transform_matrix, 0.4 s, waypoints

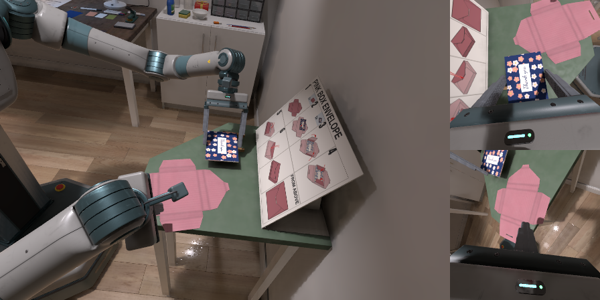R 658 -70 87, -8 54 -83, 49 -71 -51, 0. L 731 251 55, 14 -47 -87, -96 -29 0, 107. Base. Camera 839 -350 611, -11 71 -70, 95 27 12
right matrix: 0.869 0.488 -0.082 0.658 0.449 -0.708 0.544 -0.070 0.208 -0.510 -0.835 0.087; gripper: 0.000
left matrix: 0.253 -0.958 0.139 0.731 -0.835 -0.288 -0.468 0.251 0.489 0.002 -0.872 0.055; gripper: 0.107
base: 0.000 0.000 0.000

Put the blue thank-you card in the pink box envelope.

right matrix: 0.869 0.488 -0.082 0.658 0.449 -0.708 0.545 -0.070 0.208 -0.510 -0.835 0.087
left matrix: 0.369 -0.907 0.204 0.679 -0.789 -0.422 -0.446 0.101 0.491 0.004 -0.871 0.051; gripper: 0.096
